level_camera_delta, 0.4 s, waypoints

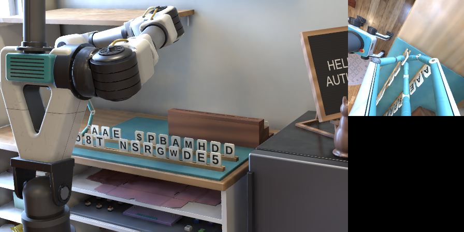R -346 559 1854, 0 100 0, 51 0 86, 11, tips 0 -12 200, 10 6 200, -11 7 199. Base. Camera 615, -1 27 96, 100 5 0

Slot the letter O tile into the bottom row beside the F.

R500510499500500500492t500503500i498498500m506497501 B500500500
